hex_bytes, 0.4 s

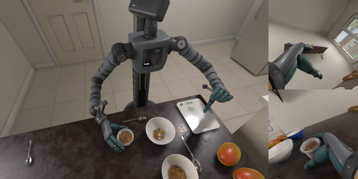R -60 684 304, 88 44 -18, -8 -23 -97, 96, tips 15 -15 122, 22 115 120, 4 109 125, -13 108 121, -28 104 103. L 331 485 369, -74 5 -67, 4 100 4, 96, tips 15 12 123, 21 -106 124, 4 -107 125, -13 -107 121, -28 -104 102. Camera 1464, -1 73 69, 100 1 0

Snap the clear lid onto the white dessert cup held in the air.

8027FA7B28008008000007F888A83C7F47CE8197FD7A68237F27C480F800800800800800800800800800000800800800800800800800800800800800800800800800
